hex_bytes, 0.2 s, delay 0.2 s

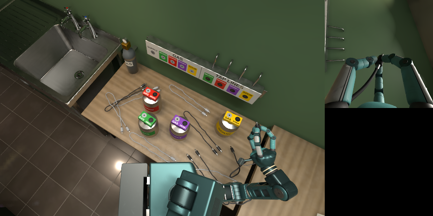R 370 753 234, -22 -48 85, 38 -84 -38, 13, tips 0 -13 150, 15 8 151, -13 7 150. Base. Camera 1293, -2 91 41, 100 2 0

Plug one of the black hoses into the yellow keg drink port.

71B71982C8715A4A3CFFF80080D7F27E67F37F280D8007F3800800800
